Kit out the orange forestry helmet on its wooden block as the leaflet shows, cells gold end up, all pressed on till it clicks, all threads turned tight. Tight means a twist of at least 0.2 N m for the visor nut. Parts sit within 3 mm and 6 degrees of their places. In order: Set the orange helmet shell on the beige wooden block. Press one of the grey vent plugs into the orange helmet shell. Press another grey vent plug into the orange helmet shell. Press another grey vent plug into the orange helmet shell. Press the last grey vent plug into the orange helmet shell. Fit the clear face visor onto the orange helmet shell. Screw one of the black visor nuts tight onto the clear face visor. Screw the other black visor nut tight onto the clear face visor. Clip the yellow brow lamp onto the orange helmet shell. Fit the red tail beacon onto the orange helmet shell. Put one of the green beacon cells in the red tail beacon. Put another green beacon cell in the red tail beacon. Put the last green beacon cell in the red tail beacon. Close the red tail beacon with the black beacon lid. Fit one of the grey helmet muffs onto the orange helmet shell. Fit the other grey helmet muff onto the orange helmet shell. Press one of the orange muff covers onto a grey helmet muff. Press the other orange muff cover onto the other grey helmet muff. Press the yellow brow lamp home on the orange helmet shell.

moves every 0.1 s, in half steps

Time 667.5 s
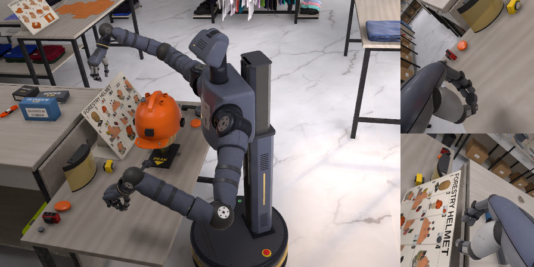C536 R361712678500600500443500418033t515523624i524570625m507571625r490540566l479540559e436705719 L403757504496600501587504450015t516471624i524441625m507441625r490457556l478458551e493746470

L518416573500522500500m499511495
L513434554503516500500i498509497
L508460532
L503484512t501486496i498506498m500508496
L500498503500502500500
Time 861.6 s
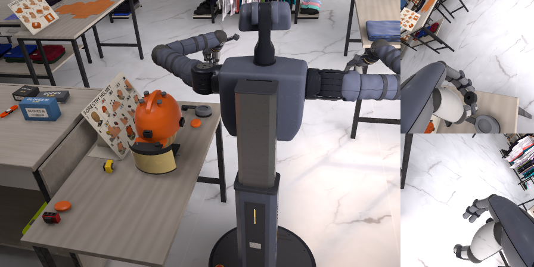C536 R656728644500600500460500592051t515514624i523580626m506579625r490540566l478539559e679684545 L499728714497600501541502409018t515472624i524439625m507439625r490457556l478458551e442678647

B500500502
B500500508
B500500516
B500500524
L496500499 B500500532
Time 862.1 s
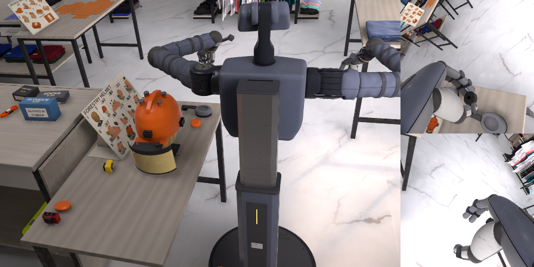C536 R651728651500600500455500589051t515514624i523580626m506579625r490540566l478539559e679684551 L491728712497600501545502411018t515472624i524439625m507439625r490457556l478458551e438678642

R496500502 L496500499 B500500540
B500500546
L497500500 B500500552
B500500558
B500500564
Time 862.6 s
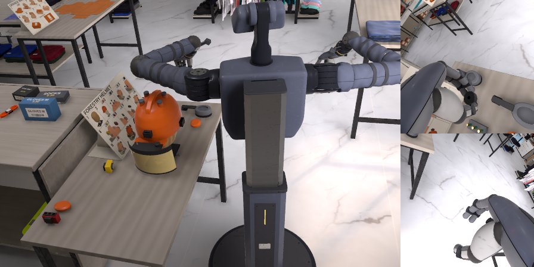C536 R628729671500600500439500579051t515514624i523580626m506579625r490540566l478539559e676684577 L459728699497600500562502421018t515472624i524439625m507439625r490457556l478458551e422678622

R499498502 L498500499 B500500569
B500500573
L498500499 B500500576
B500500579
B500500582
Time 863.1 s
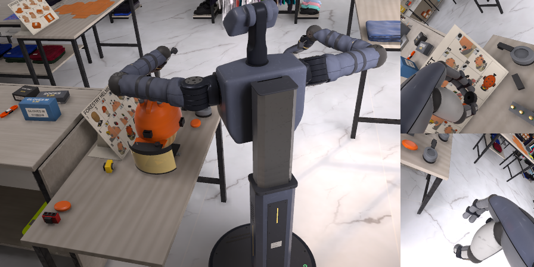C536 R589728691500600500419500558051t515514624i523580626m506579625r490540566l478539559e662685614 L419728670497600500582502442018t515472624i524439625m507439625r490457556l478458551e405678587

R498500499 B500500583
B500500583
B500500583
B500500582
B500500581
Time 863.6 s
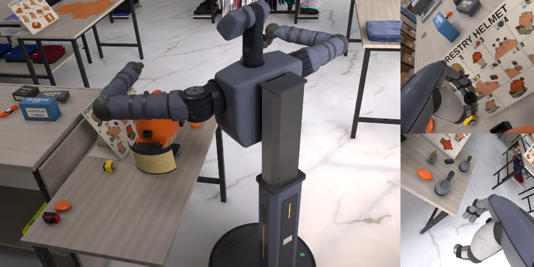C536 R541729699500600500405500530051t515514624i523580626m506579625r490540566l478539559e635685649 L386728627498600499595502470018t515472624i524439625m507439625r490457556l478458551e399678544

B500500578
B500500575
B500500570
B500500566
R503498500 B500500560
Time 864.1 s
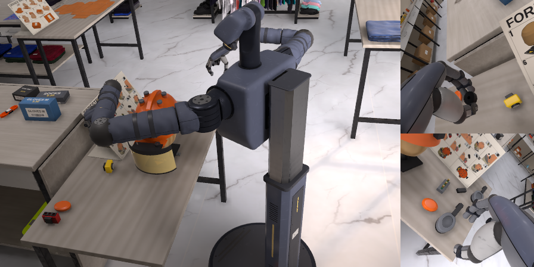C536 R500728695500600500400500504051t515514624i523580626m506579625r490540566l478539559e603685672 L370728583498600498600502497018t515472624i524439625m507439625r490457556l478458551e405678506

B500500555
B500500548
R502500501 B500500542
L502500501 B500500534
B500500527
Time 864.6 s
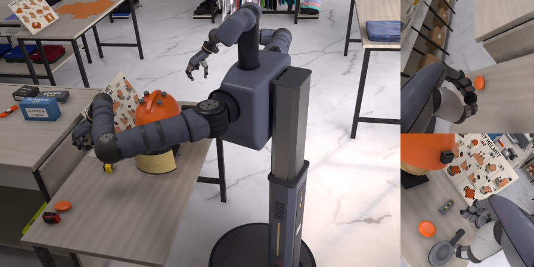C536 R477728687500600500401500488051t515514624i523580626m506579625r490540566l478539559e580685681 L366728556498600498599502513018t515472624i524439625m507439625r490457556l478458551e414678483

L502498504 B500500519
R504500501 B500500511
L500498503
hold
Lt503478493m499511495
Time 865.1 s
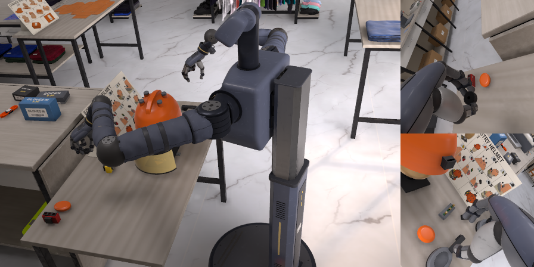C536 R473728685500600500401500485051t515514624i523580626m506579625r490540566l478539559e575684682 L366728551498600498599502516018t515472624i524439625m507439625r490457556l478458551e417678479

R500500500
hold
hold
R482498493488504498500 L523504516500506500500
R463498486473510496500 L549508534499514502500
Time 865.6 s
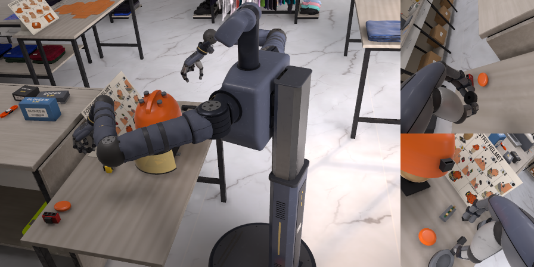C536 R471728684501600494401500487051t515514624i523580626m506579625r490540566l478539559e574685683 L370728554498600498599502513018t517472624i524439625m506439625r490457556l478458551e417678479

R450500483457514496500 L575514557499528502500t500479493
R445500482447516499500 L592518574500542503500
R450502483443518501500 L602518581502550504500e493506525
R454504484442518499500 L603518582502554504500e492504527
R458506485442518502500 L601518585503550502500e489508542
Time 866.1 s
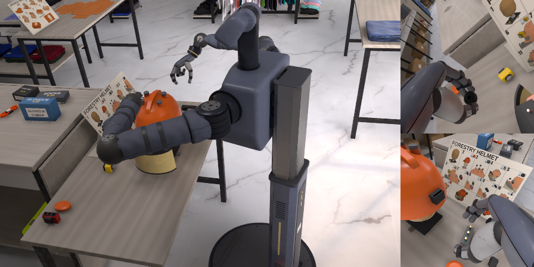C536 R457728677497584446400499503051t515514624i523580626m506579625r490540566l478539559e560693684 L395733574493600500595506471018t516472624i524439625m506439625r490457556l478458551e415680485

R460508483442518502500 L593522582503540502500
R459510480441518504500 L569528561503524500500
R457512476442520505500 L543528536
R458514466444520506500 L520518516
R460514458447518509500
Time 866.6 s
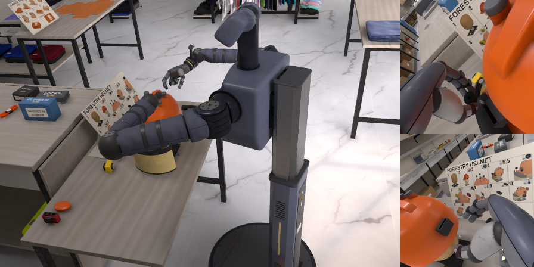C536 R445729669482543412402501521051t515514624i523580626m506579625r490540566l478539559e553705680 L409739586494600502590507457018t516472624i524439625m506439625r490457556l478458551e413685496

R469516455460514509500e494542482
R478516457475508506500 Lt499479493i499510497m500510496
R490510474489504501500
R497502490
hold
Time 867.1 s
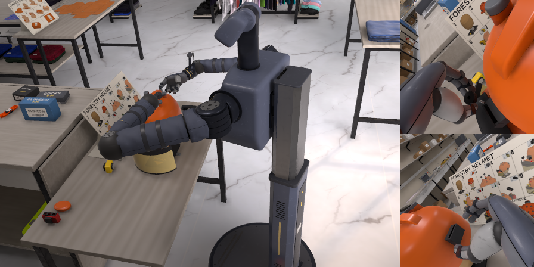C536 R441731662475528407403501526051t515514624i523580626m506579625r490540566l478539559e552712677 L408739586494600503590507457018t515471624i525440625m507439625r490457556l478458551e413685495

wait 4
L498500499
hold
Lt502479493m499511495
hold
hold
